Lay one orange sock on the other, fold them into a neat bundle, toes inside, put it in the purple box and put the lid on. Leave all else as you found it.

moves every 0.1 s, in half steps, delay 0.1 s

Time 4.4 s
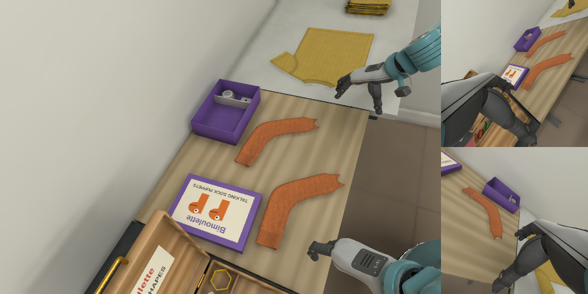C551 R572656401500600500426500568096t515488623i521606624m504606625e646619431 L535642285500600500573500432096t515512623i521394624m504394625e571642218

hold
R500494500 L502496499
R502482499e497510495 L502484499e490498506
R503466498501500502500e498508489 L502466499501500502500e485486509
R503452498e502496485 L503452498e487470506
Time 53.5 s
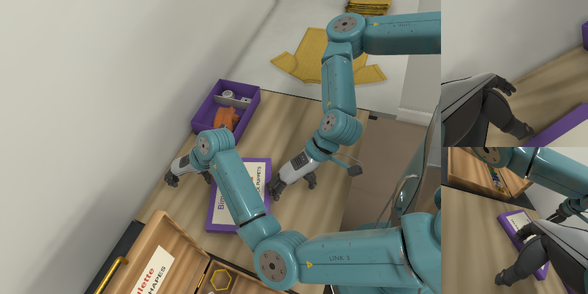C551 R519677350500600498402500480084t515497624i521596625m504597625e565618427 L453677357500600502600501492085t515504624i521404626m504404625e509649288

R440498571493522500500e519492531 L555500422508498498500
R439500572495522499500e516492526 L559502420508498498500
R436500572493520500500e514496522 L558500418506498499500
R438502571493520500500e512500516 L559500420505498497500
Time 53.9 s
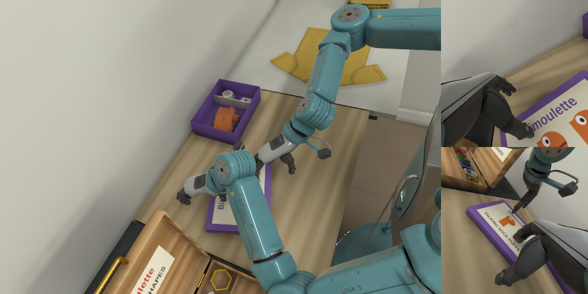C551 R506677364500600493400500495084t515497624i521596625m504597625e568617432 L465676341500600508600500493084t515503624i521404626m504404625e515654268

R439500572493522500500e509500511 L557500421505496497500
R440500571493522500500e507500508 L554502420506496499500
R445500564495520499500 L551502429506498499500
R459500548496514500500 L538500447
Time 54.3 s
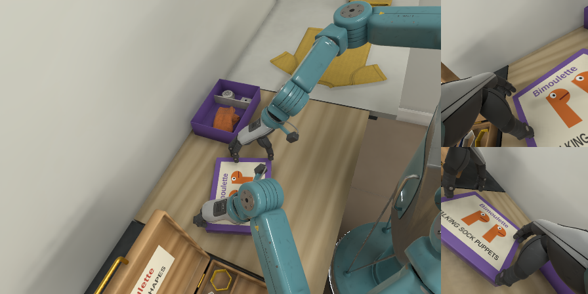C551 R493677380500599488401501511084t515497624i521596625m504597625e569617434 L477677324500599512600500495084t515503624i521404626m504404625e523653249

R475500529498508501500 L524500467501500497500
R488502514 L511500484
hold
hold
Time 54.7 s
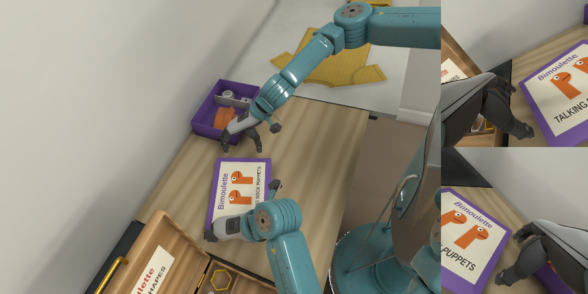C551 R488677385499599486401501516084t515497624i521596625m504597625e569617434 L481676318501599513600499495084t515503624i521404626m504404625e526651243

hold
R502514499 L500514500
R502528499 L500530500
R502538499 L501540502
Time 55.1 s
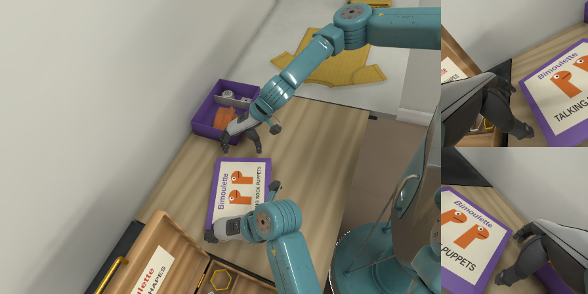C551 R488679385499599486401501516084t515497624i521596625m504597625e569618434 L481678318502599513600499495084t515503624i521404626m504404625e526651243

R502540496 L503540505
R501528490 L503528510
R499512487498502501500 L501512513
R498502489 L502502511
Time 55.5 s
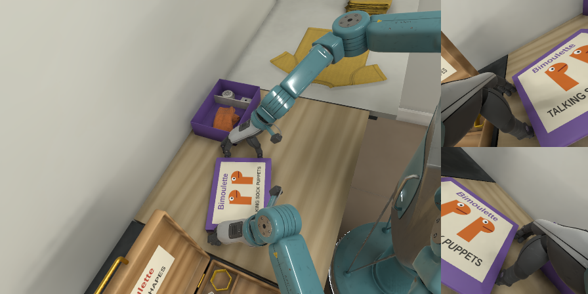C551 R489685383499599486401501516084t515497624i521596625m504597625e569622432 L482685320502599513600499495084t515503624i521404626m504404625e529654244

R500498493500500500500
R500492496 L499492503i500499500
R500482496t502500500e497484502 L499482503503500501500
R501466497e496476505 L501466502t502500501
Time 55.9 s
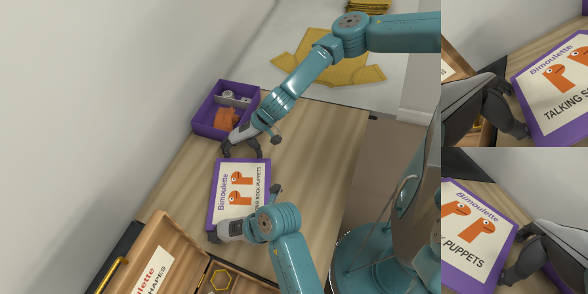C551 R488684383498599486401501517084t514497624i520597625m504597625e569622431 L482684320502599514600499496084t513503624i520404626m504404625e528654245

R501454497t503500500e498472508 L501454502t503500501
R501446497i501499501e498470508 L500446504
R501444502e501470509 L498444508t504500500i501500499
R501444513500502500500e506468513 L495446519500502500500t503497500i501501500m500501500
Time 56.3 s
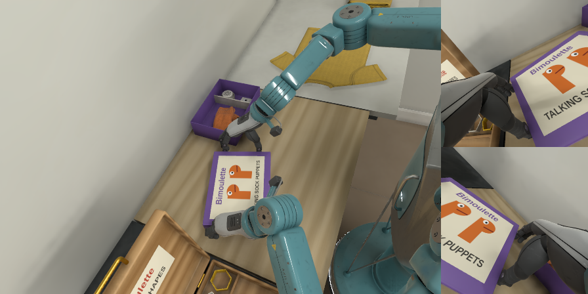C551 R488675383498599486401501517084t514498624i520597625m504597625e569617433 L482675321501599514600499496084t513503625i520404626m504404625e525653246

R501448528500504500500t504499500 L493448535500504500500t502491501i501505501m500503500
R502454541499504498500 L490452548500506500500t502487501i500508501m500505500
R500458547499504498500 L488456554500506500500t502492501i500506501m500502500
R501466539500504500500i502499500 L490468546500506500500t503498500i500501500
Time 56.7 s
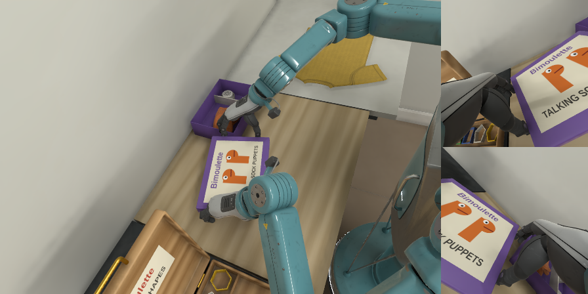C551 R489664391498599486402501520084t516497624i520596626m504597625e572610438 L480664329502599513600499492071t512494625i520410626m504407625e517651258

R501476525 L494478532t503503500i501498500m500498500
R501488509 L496488516t503504500i501497500
L500494507t503505500m500498500
R501498497498500501500t501500501 Li501497499
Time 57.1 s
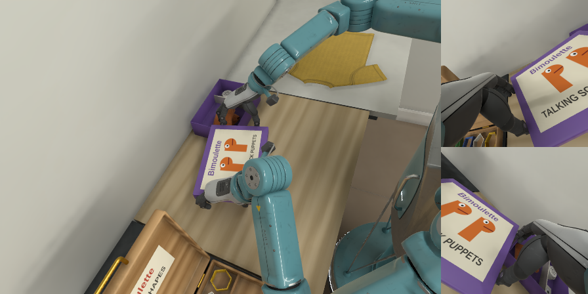C551 R489661395498599487402501522084t516497624i521596626m504597625e573609440 L479661333502599513600499490075t512496625i520408626m504406625e514651263

Lt503504500
hold
R501500497 L500500504i501498500m500499500
R501500509500500500500t500503500i500498500m500498500 L496500516500502500500t503502500
